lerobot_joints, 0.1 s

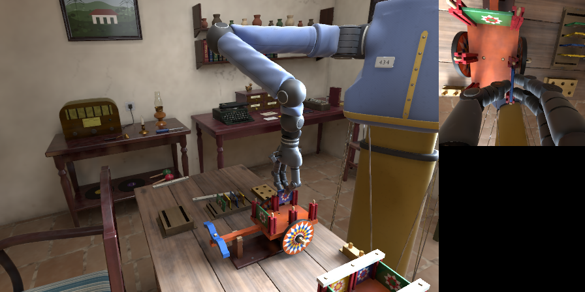R joints 97 40 -121 123 -68 -8 -79, 583 -210 185, -2 -5 -100, -36 -93 5, 0, tips 0 -12 176, 15 11 178, -15 11 178. Torso joints 918. Base. Camera 1353 223 676, -66 -67 -34, -70 71 -4
{"j1.pos": 97.4, "j2.pos": 39.7, "j3.pos": -120.7, "j4.pos": 123.1, "j5.pos": -68.0, "j6.pos": -8.4, "j7.pos": -78.6, "grip.pos": 0, "thumb_x.pos": 0.0, "thumb_y.pos": -11.9, "thumb_z.pos": 176.1, "index_x.pos": 15.2, "index_y.pos": 10.8, "index_z.pos": 178.0, "middle_x.pos": -15.2, "middle_y.pos": 11.1, "middle_z.pos": 178.0, "t1.pos": 918.3, "forward.pos": 0.0, "left.pos": 0.0, "turn_left.pos": 0.0}

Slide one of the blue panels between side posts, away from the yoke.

{"j1.pos": 96.0, "j2.pos": 39.6, "j3.pos": -121.1, "j4.pos": 122.3, "j5.pos": -67.2, "j6.pos": -9.9, "j7.pos": -79.2, "grip.pos": 0, "thumb_x.pos": 0.0, "thumb_y.pos": -1.0, "thumb_z.pos": 171.0, "index_x.pos": 15.2, "index_y.pos": 2.8, "index_z.pos": 174.8, "middle_x.pos": -15.2, "middle_y.pos": 2.2, "middle_z.pos": 174.5, "t1.pos": 918.3, "forward.pos": 0.0, "left.pos": 0.0, "turn_left.pos": 0.0}
